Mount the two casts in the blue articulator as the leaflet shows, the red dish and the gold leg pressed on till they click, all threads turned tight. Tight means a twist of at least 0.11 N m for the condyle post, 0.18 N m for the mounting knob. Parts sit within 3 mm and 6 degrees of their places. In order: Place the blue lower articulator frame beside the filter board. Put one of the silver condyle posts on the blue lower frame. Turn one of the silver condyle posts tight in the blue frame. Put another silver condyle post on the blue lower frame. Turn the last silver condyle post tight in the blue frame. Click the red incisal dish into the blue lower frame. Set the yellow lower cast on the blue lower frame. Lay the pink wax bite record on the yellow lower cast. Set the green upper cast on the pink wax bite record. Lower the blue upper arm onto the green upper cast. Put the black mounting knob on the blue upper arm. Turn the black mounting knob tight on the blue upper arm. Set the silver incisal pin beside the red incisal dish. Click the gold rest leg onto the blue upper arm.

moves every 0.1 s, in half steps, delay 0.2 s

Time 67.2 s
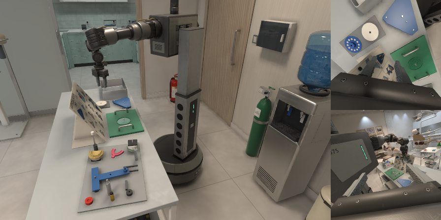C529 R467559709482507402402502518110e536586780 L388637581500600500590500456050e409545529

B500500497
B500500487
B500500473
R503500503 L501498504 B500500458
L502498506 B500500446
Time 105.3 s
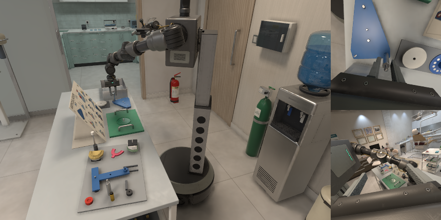C529 R450559662480508402402502520110e525579735 L397669614500600500409500458027e441573578

L500500500500390500500e502502502
L500500500500398500500e502502502
L500500500500432500500
L500500500500472500500
hold
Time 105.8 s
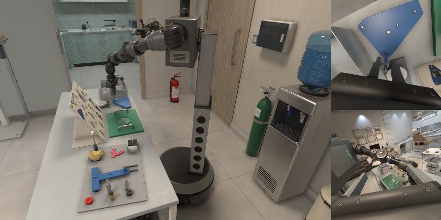C529 R450559662480508402402502520110e525579735 L397669614500600500480500402027e442573578

hold
L500500500500500500472
hold
hold
hold
hold
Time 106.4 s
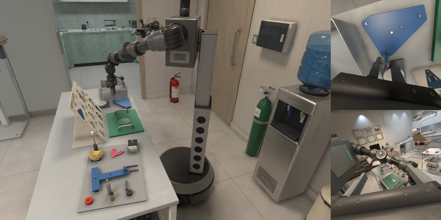C529 R450559662480508402402502520110e525579735 L397669614500600500486500401025e443574579

hold
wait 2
L500502498500508500500
L500504500500546500500
L500504500500588500500
L500504500500612500500
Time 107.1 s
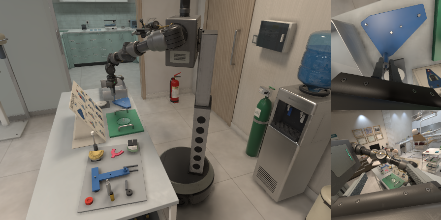C529 R450559662480508402402502520110e525579735 L397669614500600500481500402016e443574579

L500504498500616498500e483480486
L500504498500616500500e491490493
L502504498500616500500e498500498
L502504500500614500500e502504502
L502504500500616500500e502504502
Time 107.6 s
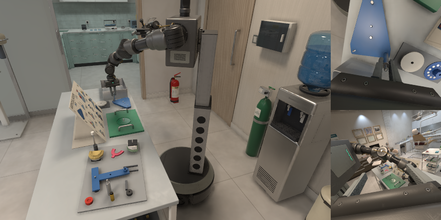C529 R450559662480508402402502520110e525579735 L397669614500600500413500451016e438569576

L502504500500616500500e502504502
L502504500500614500500e502502500
L502504500500616500500e500502500
L502504500500614500500e502504500
L502504498500616500500e500504500
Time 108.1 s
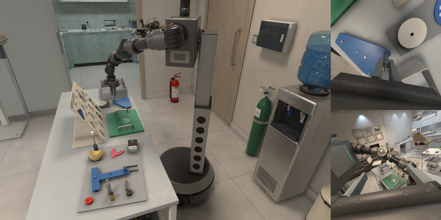C529 R450559662480508402402502520110e525579735 L397669614500600500418500557016e438569576

L502504498500618500500e502504500
L502504498500616500500e500502500
L502504498500616500500e498500500
L502504498500616500500e498500500
L502504498500614500500e500502500
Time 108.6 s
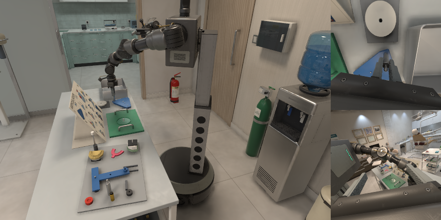C529 R450559662480508402402502520110e525579735 L397669614500600500495500600016e439569576

L502504498500614500500e500502498
L502504498500612500500e500502498
L502504498500594500500e502504498
L502504498500576500500e502504498
L502504498500564500500
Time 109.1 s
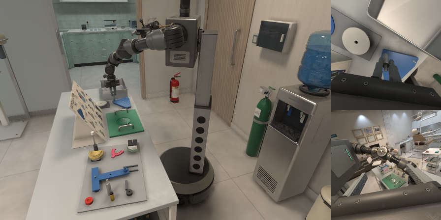C529 R450559662480508402402502520110e525579735 L397669614500600500587500550016e438569576

L502504496500562500500e498500498
L500502496500562500500
L502502498500560500500e502508502
L502502500500540500500
L502502500
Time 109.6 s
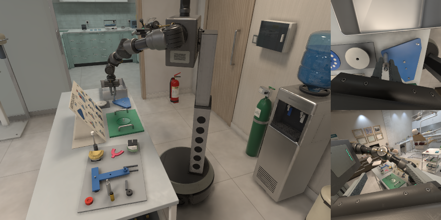C529 R450559662480508402402502520110e525579735 L397669614500600500600500502017e438568575

hold
hold
L502502500500500500518
hold
hold
hold
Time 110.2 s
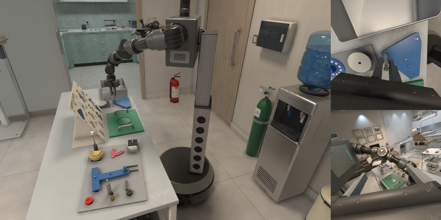C529 R450559662480508402402502520110e525579735 L397669614500600500599500485018e438569575

L500488500
L500466498
L498440496500498500500
L501422490500492498500
L505418470500482498500
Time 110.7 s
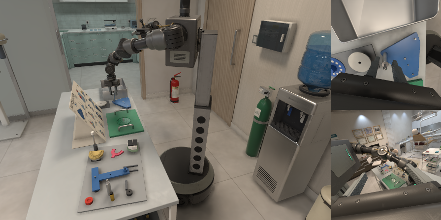C529 R450559662480507402402502520110e525579735 L397667614500600500599500485034e436566574

L511420441500472500500
L516430413500464500500
L520442398500462498500
L523456390500462498500
L525466388498460498500
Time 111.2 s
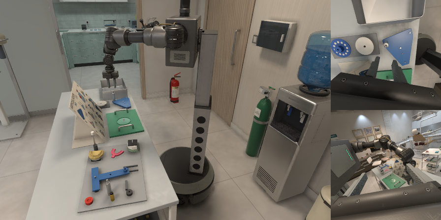C529 R450559662480507402402502520110e525579735 L399648604499600500600501502034e423548555

L523472388498460498500
L523478386498462498500
L523480384500462498500
L524484382500460498500
L524484382500460498500e517486387
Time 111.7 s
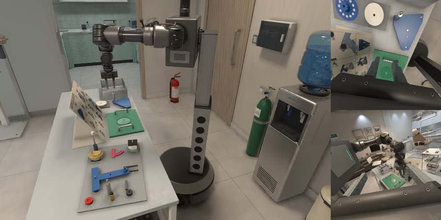C529 R450559662480507402402502520110e525579735 L404639579499600500595501532034e417541523

L525486384498460498500e523486392
L525488388498460500500e529490389
L523490388500460500500e537494389
Re500504500 L523494386500460498500e543496392
L524492382500460498500
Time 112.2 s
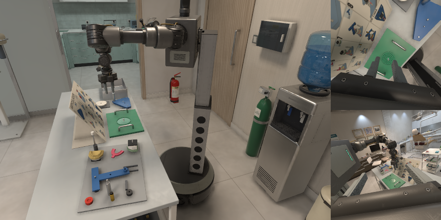C529 R450559662480508402402502520110e525579735 L410634549500600500578500563034e422538493

L525494384498462498500
L523492386498462500500
L523498386498460500500
L523498384500458500500
L523498384500460500500e582504419
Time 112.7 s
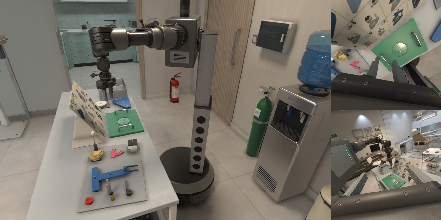C529 R450559662480508402402502520110e525580735 L416633517500600500548500588034e436537466

L523500386500462500500e583506429
L523502388500460500500e584506435
L525504386498460500500e588514438
L523502386498460500500e584518449
L523506386500460500500
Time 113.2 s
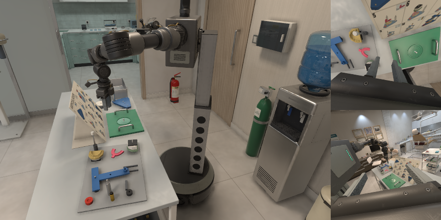C529 R450559662480508402402502520110e525580735 L421632491500600501518499598034e457539445

L523506386500460500500
L523508384498460500500
L523510386498462500500
L523512388498462500500
L523514386498460500500
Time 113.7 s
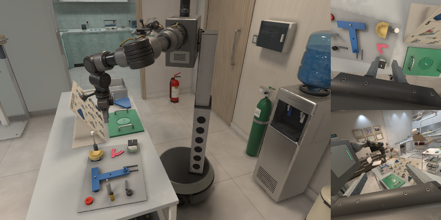C529 R450559662480508402402502520110e525580735 L428634458500600500478500598034e479544433

L521514388500462500500
L521518390500462500500
L523522386498462500500
L523526388498462502500
L521528390498462502500
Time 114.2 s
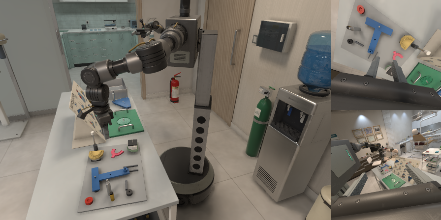C529 R450559662480508402402502520110e525580735 L434637429500600501447499585034e490546430

L520536394498462500500
L518544397498464500500
L514550413498468500500
L512552435498472500500
L507552460498478500500
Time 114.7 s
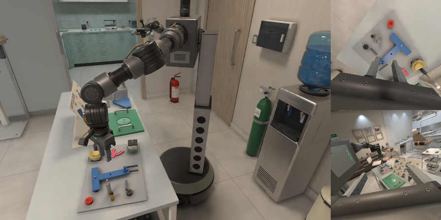C529 R450559662480508402402502520110e525580735 L440646401500600501422500562034e485547431

L504550482500486502500
L500538496500494502500
hold
L498504502
hold
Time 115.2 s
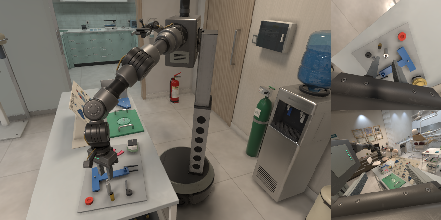C529 R450559662480508402402502520110e525580735 L442658391500600501412500548034e475554435

hold
hold
hold
L500516500
L502534502
L500550502
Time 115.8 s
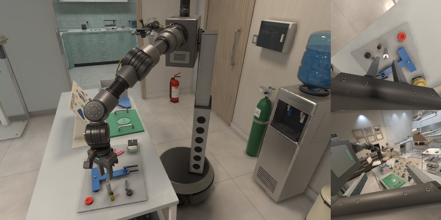C529 R450559662480508402402502520110e525580735 L441659392500600500412500548034e475554435

L498556500
L498550500
L502536500
L502518500
L504506500498498500500
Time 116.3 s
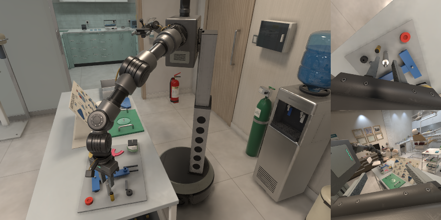C529 R450559662480508402402502520110e525580735 L441670392500600500412500548034e471563439

L500498500
L498498500500500500500
hold
hold
hold
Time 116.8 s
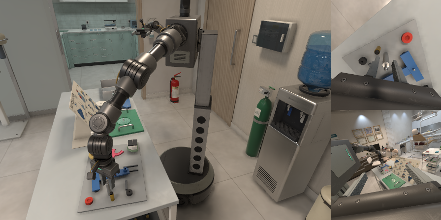C529 R450559662480508402402502520110e525580735 L441672392500600500412500548034e471565440

hold
hold
L502500500
hold
L502500500
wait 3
L500498502500500500465
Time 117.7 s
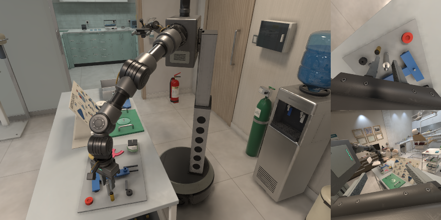C529 R450559662480508402402502520110e525580735 L442672392500600500412500548034e471565440

hold
L500500500
hold
hold
hold
L500488500
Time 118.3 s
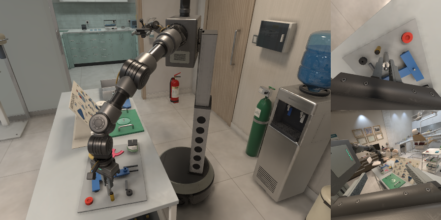C529 R450559662480508402402502520110e525580735 L442672392500600500412500548016e471565440

L500466500
L497444508500498500500
L491430525
L480426548500496500500
L471432573500494500500
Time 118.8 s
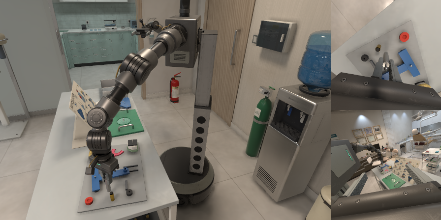C529 R450559661480508402402502520110e525580735 L441665393500600500412500547016e473559437

L463442592502494498500
L462452600502494498500
L462462604502492498500
L464468607500488500500
L463472609500486500500
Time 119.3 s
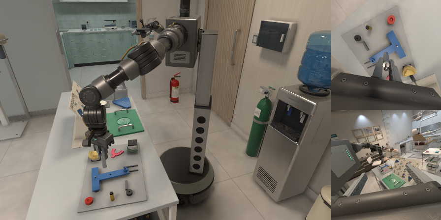C529 R450559662480508402402502520110e525580735 L434651411500600500410500543016e482548432

L467474609502484500500
L469478613502482500500
L471480611502480498500
L473482614500478498500
L473484614500476500500
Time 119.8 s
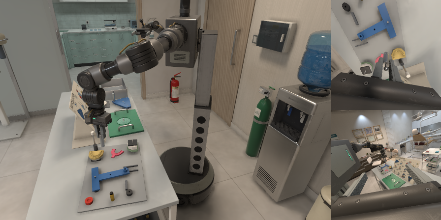C529 R450559662480508402402502520110e525580735 L426643438499600500405500531016e480546433

L477488614500474500500
L477488614502470500500
L479490612502468500500
L481492615502466500500e431500542
L483492617500464498500e424498552
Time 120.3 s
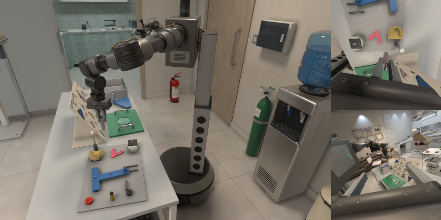C529 R450559662480508402402502520110e525580735 L418639470499600499400500507016e467547439

L483492615500462500500e425500556
L485494617500460500500e426502562
L486494617502460500500e423492572
L489498615502460498500e427486576
L489498613502460500500e428484584
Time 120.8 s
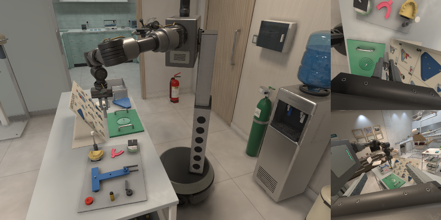C529 R450559662480508402402502520110e525580735 L414638500500600499403499474016e448547452

L491498614500462500500e433490589
L493498614500462500500e437498595
L495502616500462500500e442496602
L495502616502462500500e448488603
L497504614502464500500e456498604
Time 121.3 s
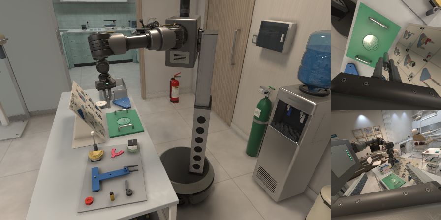C529 R450559662480508402402502520110e525580735 L412637530500600499418500442016e430545475

L499504617502466500500e464510605
L501506617500470500500e472516607
L503508615500472500500e477518610
L505510613500474500500e486516607
L505512617502476500500e491516610
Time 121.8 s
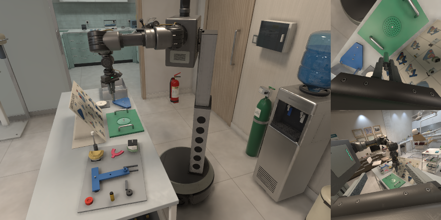C529 R450559662480508402402502520110e525579735 L411639559500600499439500421016e419545502

L507514616502480500500
L509516614500482500500
L511518612500484502500
L513520614500486502500
L513524610502488500500
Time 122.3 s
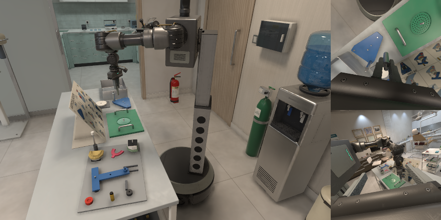C529 R450559662480508402402502520110e525580735 L413642586501600500454500411016e418550531

L515528612502490500500e537522615
L518536607500492502500e547524614
L517542601500494502500
L516550584502496502500
L513552564502496502500
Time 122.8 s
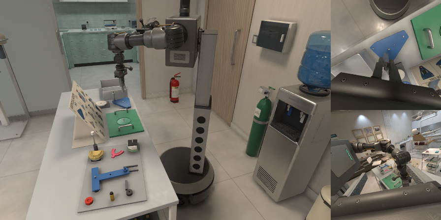C529 R450559662480508402402502520110e525579735 L417650617501600499464500407016e426556561

L508552537
L504548517
L502536504500500500500
hold
L498504500
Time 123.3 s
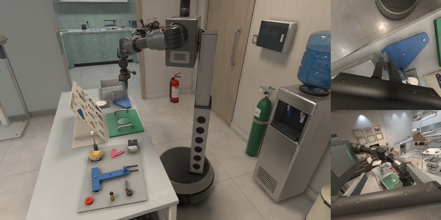C529 R450559662480508402402502520110e525579735 L420663630500600500467500406016e439566578

hold
hold
L500498498
hold
L498500498
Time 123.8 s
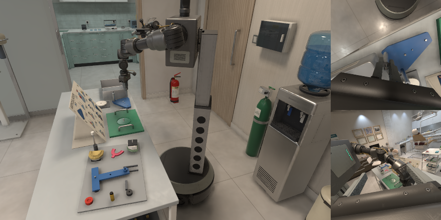C529 R450559662480508402402502520110e525580735 L420664630500600500467500406016e441568580

L498504498
L498508498
L500510498
L500512500
L500514500
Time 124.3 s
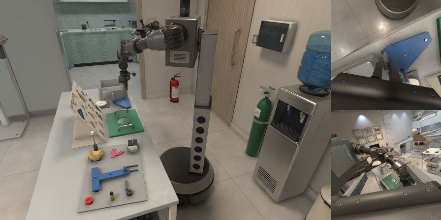C529 R450559662480508402402502520110e525580735 L419665629500600500467500406016e441569580

L500514500
L502514498
L502510498
hold
hold
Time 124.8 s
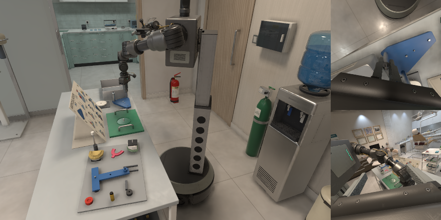C529 R450559662480508402402502520110e525580735 L419668630500600500467500406016e443571581

hold
L500504498500544500500
L500502498500586500500
L500502498500608500500
L500502498500610500500e498492502
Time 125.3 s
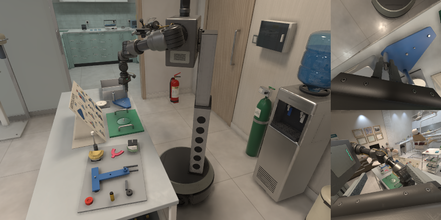C529 R450559662480508402402502520110e525579735 L419669630500600500449500414016e443571581

L500502498500610500500e500500500
L500502496500610500500
L498502496500610500500e500500500
L498502496500610500500
L498502496500608502500e498504498
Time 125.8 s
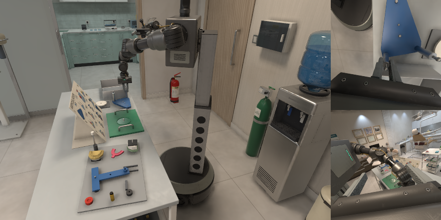C529 R450559662480508402402502520110e525580735 L419669630500600500400500493016e443568581

R498500498 L498502496500610502500e498508498
L496502496500612500500
L496502496500610500500e500500500
L496502496500610502500
L496502498500608502500e500504498
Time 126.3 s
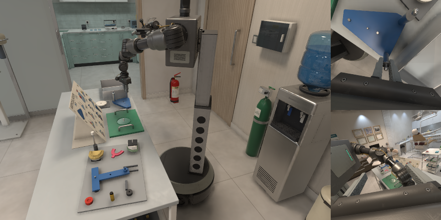C529 R450559662480508402402502520110e525579735 L420669630500600500438500578016e443568581

L496502498500610500500
L496502498500610500500e502506500
R500500500 L496502500500612500500e502504498
L496502500500610500500e502504498
L496502500502610500500e498502498
